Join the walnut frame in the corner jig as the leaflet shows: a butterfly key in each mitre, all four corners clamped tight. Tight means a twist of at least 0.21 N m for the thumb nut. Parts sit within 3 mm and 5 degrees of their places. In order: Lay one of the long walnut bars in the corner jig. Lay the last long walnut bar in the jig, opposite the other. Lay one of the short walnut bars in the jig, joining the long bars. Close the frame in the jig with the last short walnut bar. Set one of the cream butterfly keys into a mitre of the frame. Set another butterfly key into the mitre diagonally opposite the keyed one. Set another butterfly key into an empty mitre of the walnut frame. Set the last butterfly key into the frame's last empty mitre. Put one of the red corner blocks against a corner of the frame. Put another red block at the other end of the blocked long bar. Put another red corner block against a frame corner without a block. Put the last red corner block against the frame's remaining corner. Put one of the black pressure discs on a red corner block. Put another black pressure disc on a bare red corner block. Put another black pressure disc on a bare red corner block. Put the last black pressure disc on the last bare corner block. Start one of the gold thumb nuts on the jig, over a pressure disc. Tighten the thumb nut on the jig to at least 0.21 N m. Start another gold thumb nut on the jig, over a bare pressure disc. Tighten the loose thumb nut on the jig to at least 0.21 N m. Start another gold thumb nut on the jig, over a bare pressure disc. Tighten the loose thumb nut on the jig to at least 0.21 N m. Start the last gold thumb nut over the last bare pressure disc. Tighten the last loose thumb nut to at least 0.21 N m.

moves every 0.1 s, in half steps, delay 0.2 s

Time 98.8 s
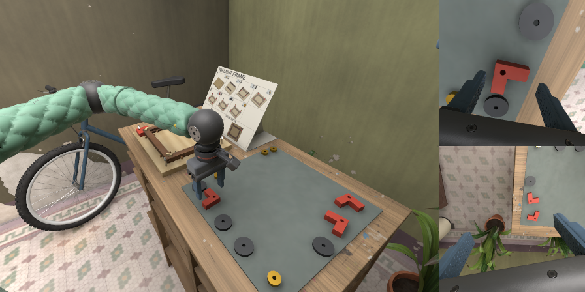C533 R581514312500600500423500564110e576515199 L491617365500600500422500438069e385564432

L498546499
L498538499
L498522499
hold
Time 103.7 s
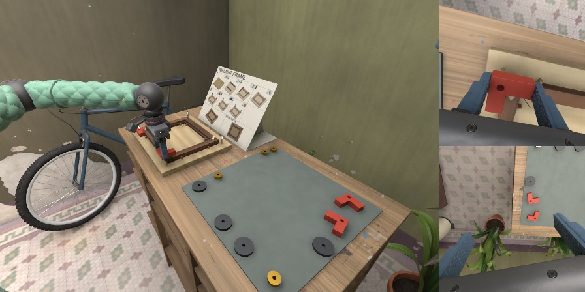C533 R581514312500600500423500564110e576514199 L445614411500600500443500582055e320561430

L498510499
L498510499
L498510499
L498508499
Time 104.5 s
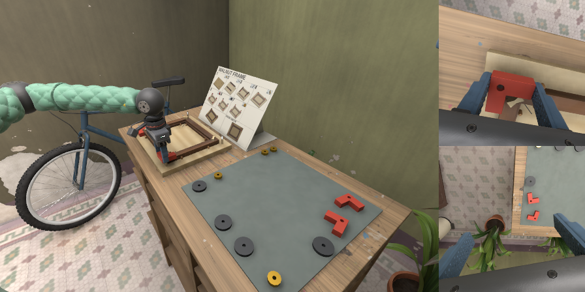C533 R581514312500600500423500564110e577514199 L445617411500600500443500582055e320563430

L498514499498500501500
L498520499
L498524499
L498498501500500500500
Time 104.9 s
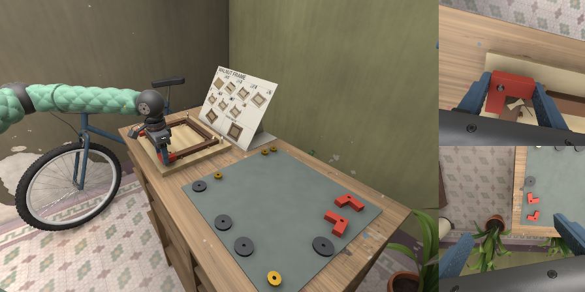C533 R581514312500600500423500564110e577514199 L445619411501600500443500582056e320564430

hold
L495484497500500500500
L497494497
hold
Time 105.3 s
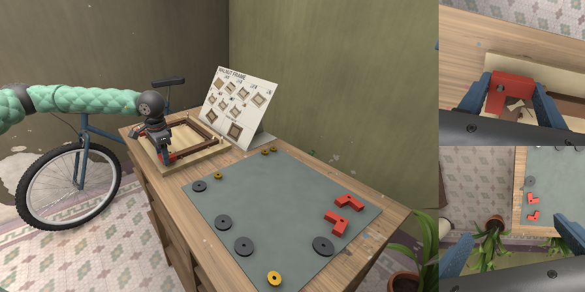C533 R581514313500600500423500564110e577514199 L445619411501600500443501582055e320564430

hold
L498500499
L498502499
L498504499
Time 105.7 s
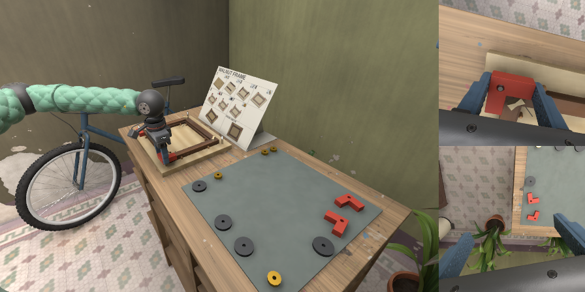C533 R581514312500600500423500564110e576514199 L445619411500600500443500582055e320564430

L498506499
L498508499
L498508499
L498506499
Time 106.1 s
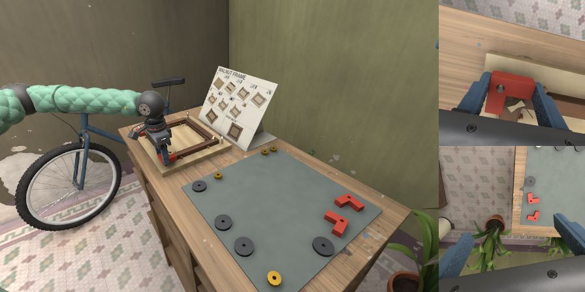C533 R581514312500600500423500564110e577514199 L445620411500600500443500582055e320564430

L496506499
L496508499
L498508499
L498506499
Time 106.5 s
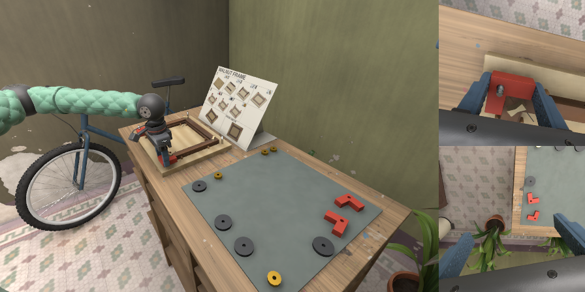C533 R581514312500600500423500564110e576514199 L445622411501600500443500582055e320565430

hold
hold
L498498499
hold
hold
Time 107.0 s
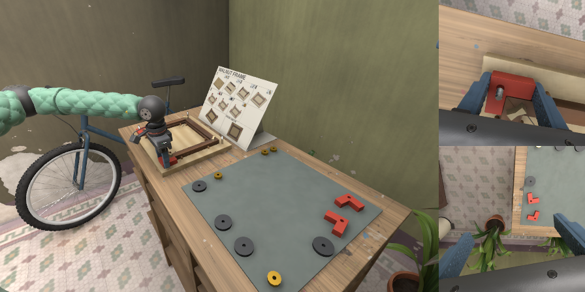C533 R581514312500600500423500564110e576514199 L445623411500600500443500582055e320566430

hold
L498498499500500500514
L498498499500500500509
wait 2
L498494501
L498478501
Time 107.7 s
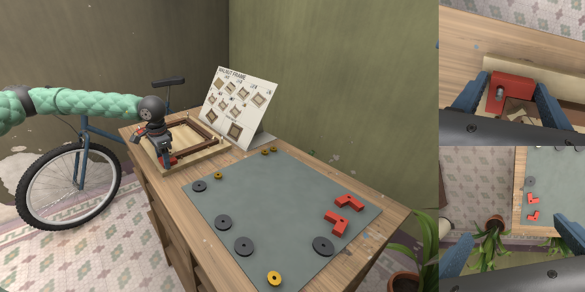C533 R581514312500600500423500564110e577514199 L445623410500600500443500582064e320566430

L499460498
L507450494
L523450485500500500505
L557462472
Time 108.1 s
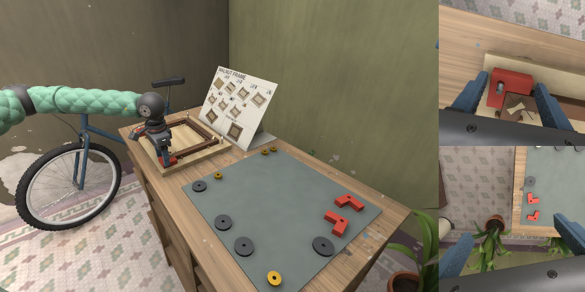C533 R581514312500600500423500564110e576514199 L445618410500600500443500582064e321563430

L588476457500498500500e610494524
Re501498512 L612488446500496500500e639498522
L623494441500494500500e650502519
Re502508514 L622500439500494500500e652510510
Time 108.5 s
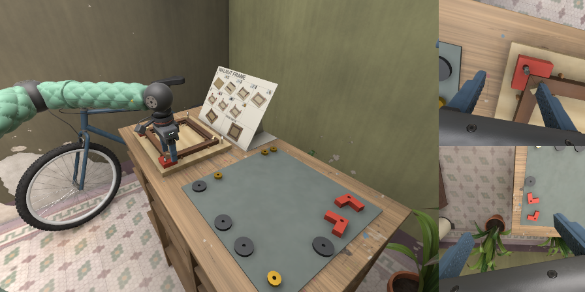C533 R581513312500600500423500564110e577513198 L459611404500600500442500582069e341561435

L623494441500494500500e649504500
L620496440499494498500
L620502440499494498500
L623498443501494498500
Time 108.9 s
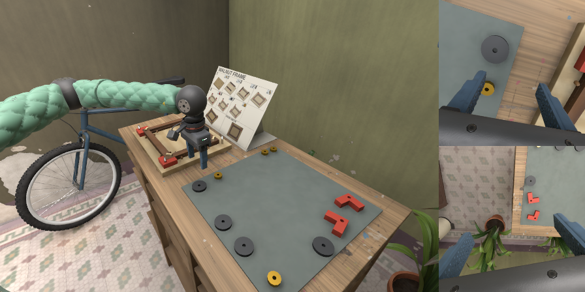C533 R581514312500600500423500563110e577514198 L486611391499600500438500579069e371562435

L623498443501492498500
L621498442499492498500
L621496442500494500500
L625496441502494499500
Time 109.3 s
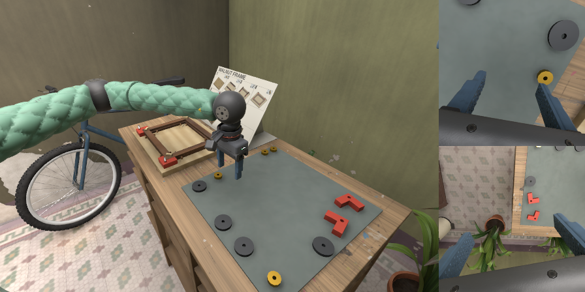C533 R581514312500600500423500564110e576514199 L512612378500600500434500575069e400562428

L621496444501494498500
L621498442499494498500
L619498444499494498500
L621500444501494498500
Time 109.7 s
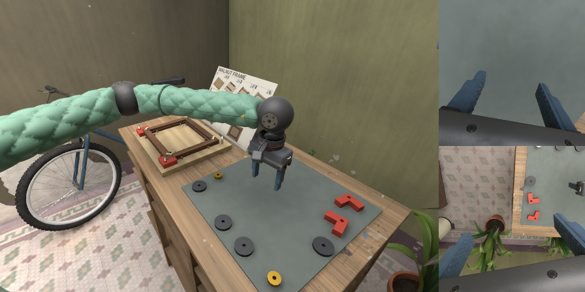C533 R581514312500600500423500564110e576514199 L539611366499600500431500572069e427562416

L619502444501494498500
L612508446501494498500
L601512453
L570518468
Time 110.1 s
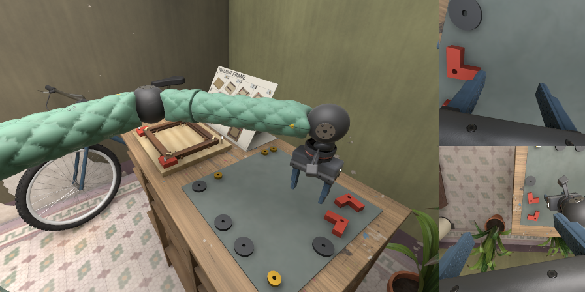C533 R581514312500600500423500564110e576514199 L565612353499600500428499569069e450561398

L539522483
L512514499
hold
hold
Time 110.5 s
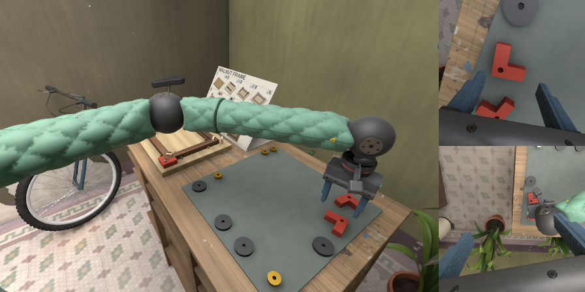C533 R581514312500600500423500564110e576514199 L579617347499600500427499568069e459563389

hold
L499512498
L500528500
L498540501
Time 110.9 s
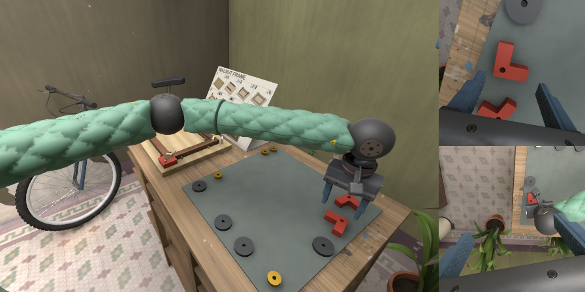C533 R581514312500600500423500564110e576514199 L579617347500600500427500569069e459563389

L496544501
L496536501
L496522501
L498508499
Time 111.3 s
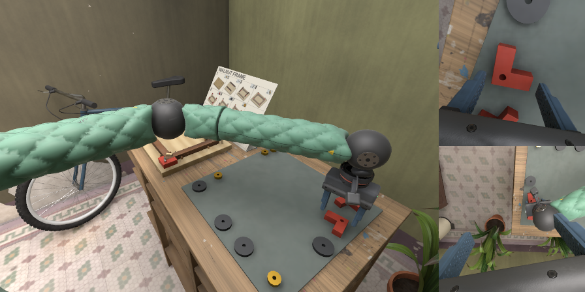C533 R581514312500600500423500564110e576514199 L579626347500600500427500569069e459568389

hold
hold
L498496499500500500460
L498496499500500500460
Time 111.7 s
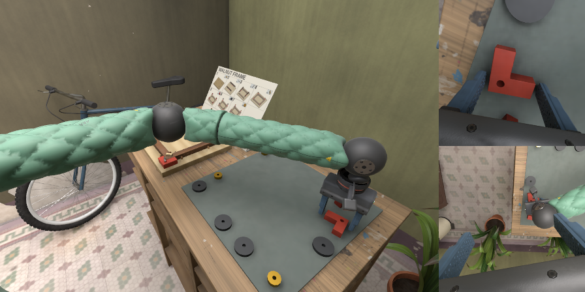C533 R581514312500600500423500564110e576514199 L579628347500600500427500569069e459569388

L496498499499500498460
L496498499499500498490
L496498501500500500490
L498498499500500500490
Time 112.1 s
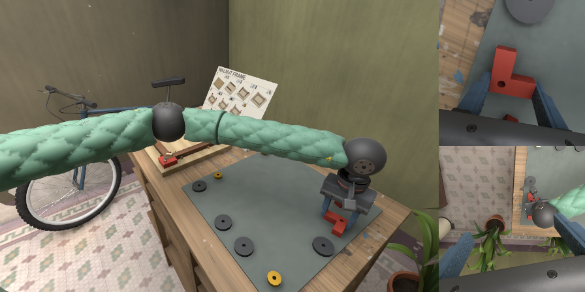C533 R581514312500600500423500564110e576514199 L579628347500600500427500569055e459569389

hold
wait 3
L496480501
L495460504
L487442514
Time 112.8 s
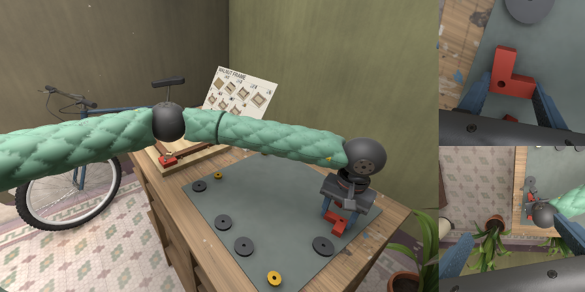C533 R581514312500600500423500564110e576514199 L579628347500600500427500569055e459568389

L474436528
L461440546500502500500
L448450560
L434462578498504501500
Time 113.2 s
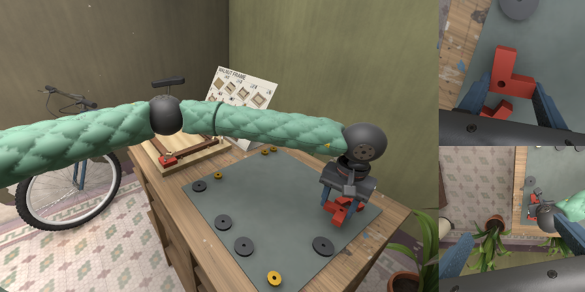C533 R581514312500600500423500564110e576514199 L576617351501600500427500569055e454562394

L422472594501506502500
L416484600501508502500
L416490602500506500500
L413496607500506500500
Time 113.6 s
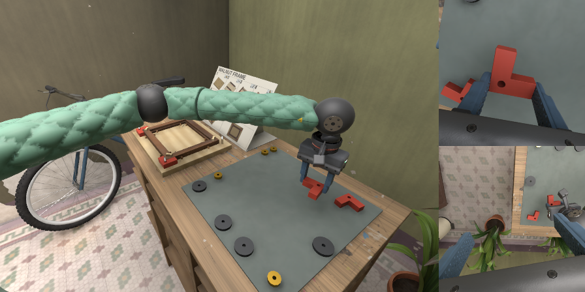C533 R581514312500600500423500564110e576514199 L562610369500600500430500571055e438559408

L411498607500508500500
L413496605501508502500
L413496605499506502500
L414496602498506501500
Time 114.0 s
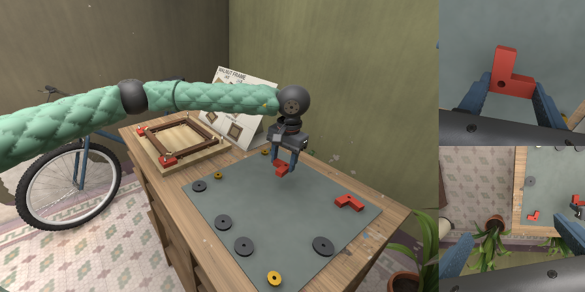C533 R581514312500600500423500564110e576514199 L544610391501600500434500575055e418559421

L413498605500508500500
L413498605500508500500
L414498602500508500500
L413496605500506500500
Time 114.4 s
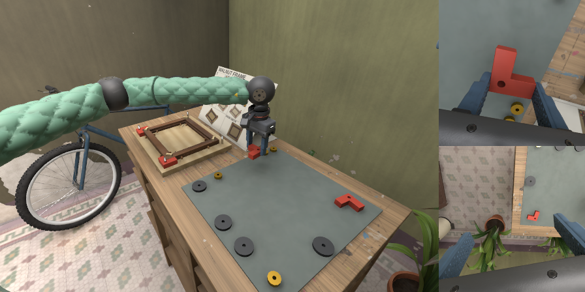C533 R581514312500600500423500564110e576514199 L527610414500600500438500579055e398560429

L414498602500506500500
L420500595500506500500
L428502586
L449504562502502501500
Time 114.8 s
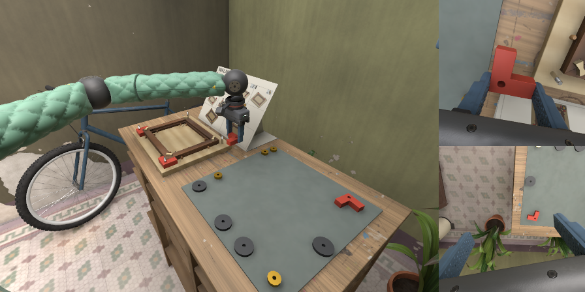C533 R581514312500600500423500564110e576514198 L509610436500600499442501582055e380560434

L467506538
L483504519
hold
hold
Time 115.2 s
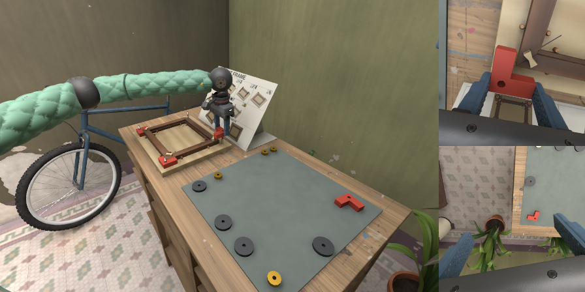C533 R581514312500600500423500564110e576514198 L500612448500600500443500582055e373561434

hold
L498498499
L498500501
L498504501
L498508501
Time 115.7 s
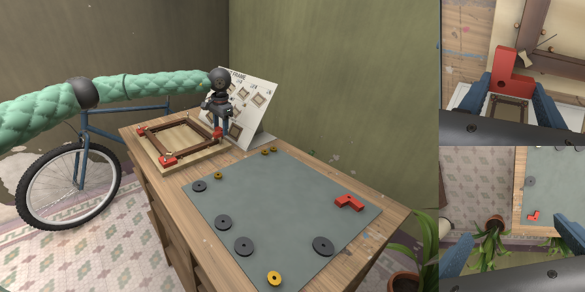C533 R581514312500600500423500564110e576514198 L499612448500600500443500582055e373561434

L498508499
L498508499
L498508499
L496510499
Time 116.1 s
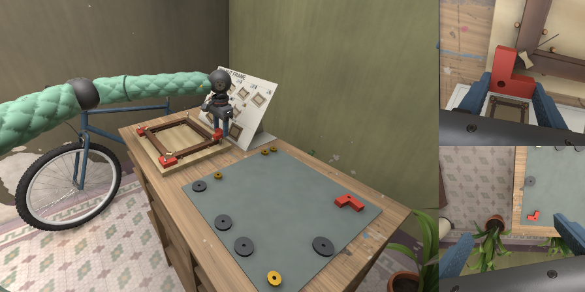C533 R581514312500600500423500564110e576514198 L500614449500600500443500582055e373562434

L496508499
L498508499
L498508499
L498510501
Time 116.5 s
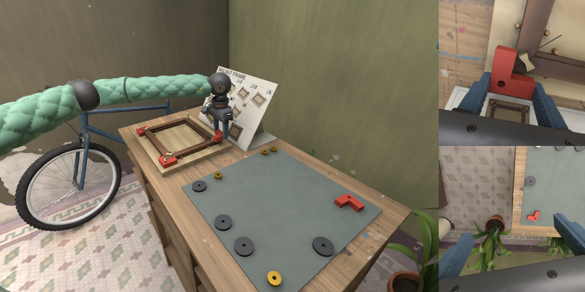C533 R581514312500600500423500564110e576514198 L500617448500600500443500582055e373563434

L498510501
L498508499
L498508499
L498508499
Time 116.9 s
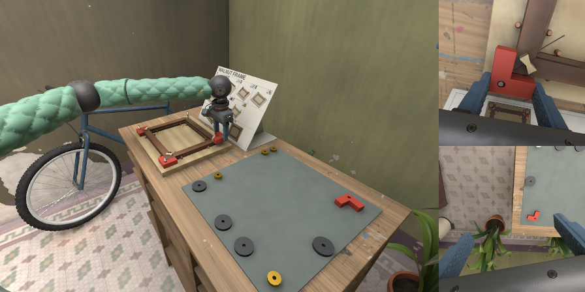C533 R581514312500600500423500564110e576514198 L500619449500600500443500582055e373564434

L498508499
L498508501
L498508501
L498508499
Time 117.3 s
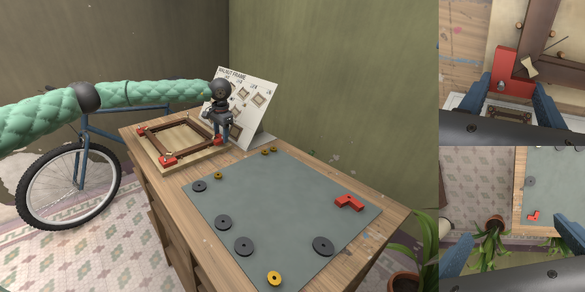C533 R581514312500600500423500564110e576514198 L500622448500600500443500582055e373565434

L498506499
hold
hold
L496498501499500498514
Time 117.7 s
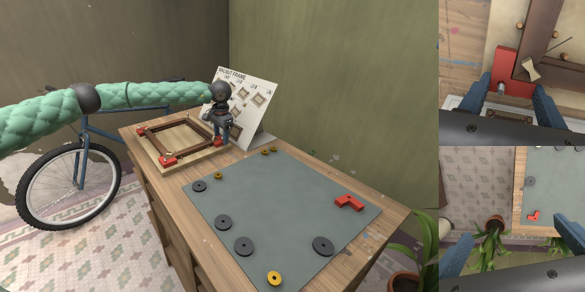C533 R581514312500600500423500564110e576514198 L500623448500600500443500582055e373566434

L498498501499500498509
hold
L498498499
hold
